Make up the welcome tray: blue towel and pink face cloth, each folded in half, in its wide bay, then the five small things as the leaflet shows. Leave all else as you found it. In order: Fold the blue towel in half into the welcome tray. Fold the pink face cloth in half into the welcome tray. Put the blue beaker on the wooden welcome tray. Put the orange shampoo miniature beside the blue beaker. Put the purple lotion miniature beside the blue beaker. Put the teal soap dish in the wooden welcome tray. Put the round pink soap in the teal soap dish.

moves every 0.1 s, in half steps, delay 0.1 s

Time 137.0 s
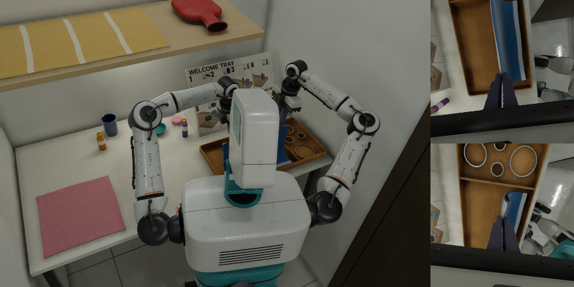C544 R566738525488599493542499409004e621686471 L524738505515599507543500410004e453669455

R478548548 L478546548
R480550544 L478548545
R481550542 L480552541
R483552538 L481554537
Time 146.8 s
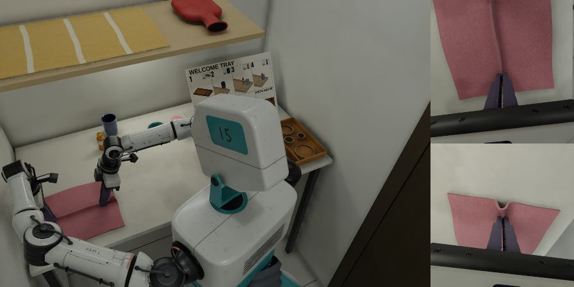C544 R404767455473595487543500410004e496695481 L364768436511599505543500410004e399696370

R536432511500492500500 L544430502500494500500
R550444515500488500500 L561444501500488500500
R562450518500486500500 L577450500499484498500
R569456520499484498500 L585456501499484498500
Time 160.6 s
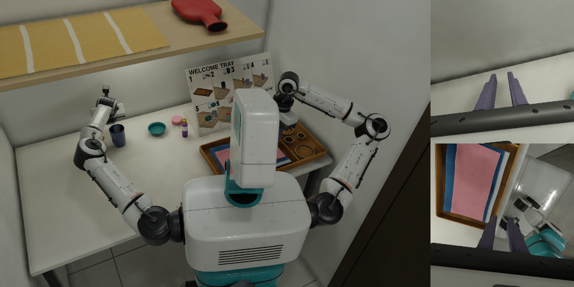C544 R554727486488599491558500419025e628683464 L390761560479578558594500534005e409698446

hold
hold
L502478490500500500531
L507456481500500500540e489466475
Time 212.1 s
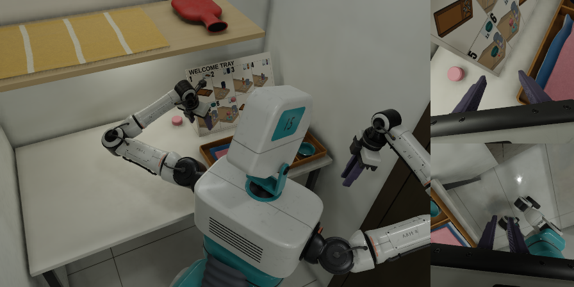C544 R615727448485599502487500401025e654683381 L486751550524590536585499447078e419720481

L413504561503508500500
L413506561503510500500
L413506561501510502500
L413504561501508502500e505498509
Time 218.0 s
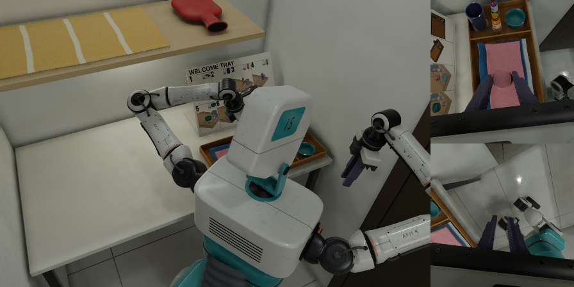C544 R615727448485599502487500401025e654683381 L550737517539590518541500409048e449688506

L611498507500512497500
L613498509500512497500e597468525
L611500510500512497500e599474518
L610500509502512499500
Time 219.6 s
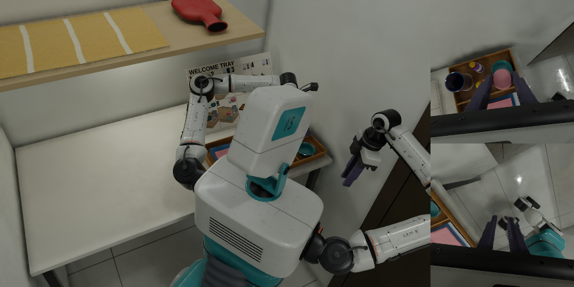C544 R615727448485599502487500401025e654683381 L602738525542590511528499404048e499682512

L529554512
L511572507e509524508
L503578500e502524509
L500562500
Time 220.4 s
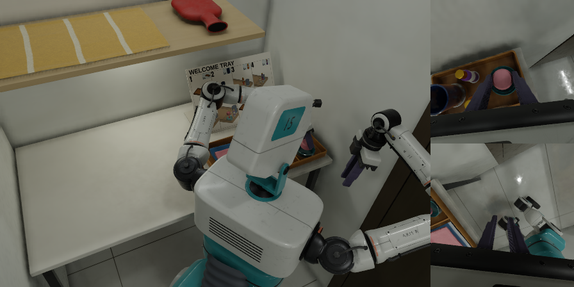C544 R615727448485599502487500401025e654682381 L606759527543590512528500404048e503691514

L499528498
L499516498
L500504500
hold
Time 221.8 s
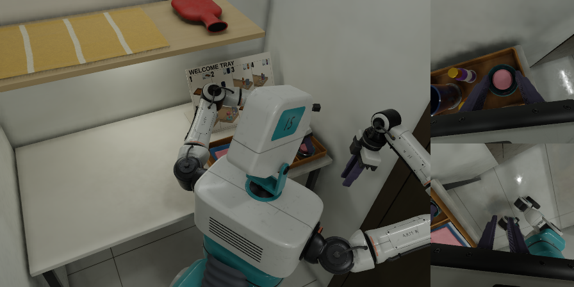C544 R615727448485599502487500401025e654682381 L606759527543589512528500404062e503691514

L483430496
L468432490500500500521
L452436483
L440440483500500500517
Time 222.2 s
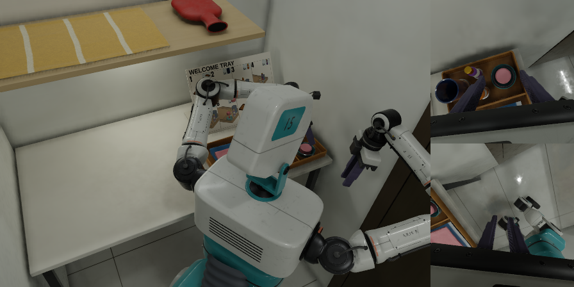C544 R615727448485599502487500401025e654683381 L600744525543589512528500404083e495685513

L435442482e440468491
L449456486
L475480492
L495498497
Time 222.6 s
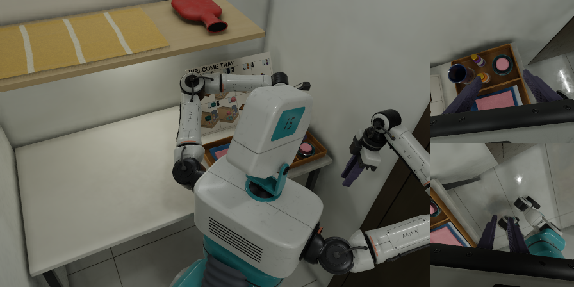C544 R615727448485599502487500401025e654683381 L589735522543589513528500404100e485680512

hold
hold
hold
hold
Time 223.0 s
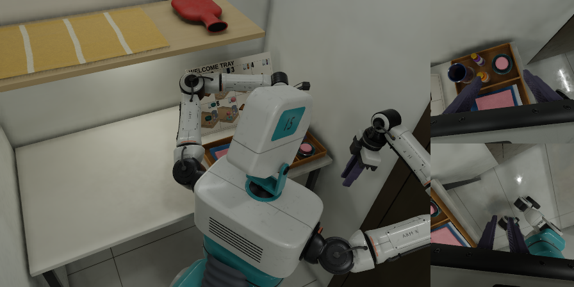C544 R615727448485599502487500401025e654683381 L589735522543589512528500404100e485680512

hold
hold
hold
hold
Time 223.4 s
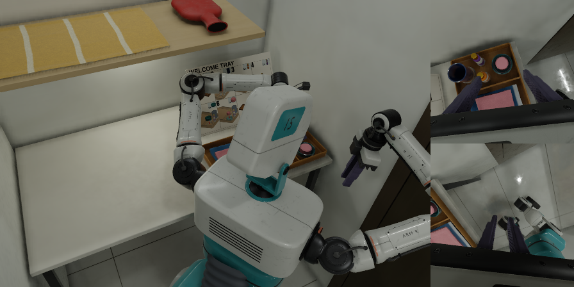C544 R615727448485599502487500401025e654683381 L589735522543589512528500404100e485680512

hold
hold
hold
hold
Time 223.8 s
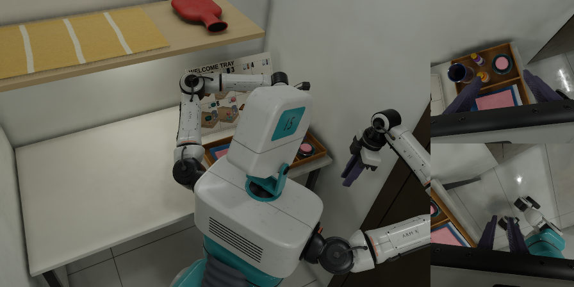C544 R615727448485599502487500401025e654683381 L589735522543589512528500404100e485680512

done
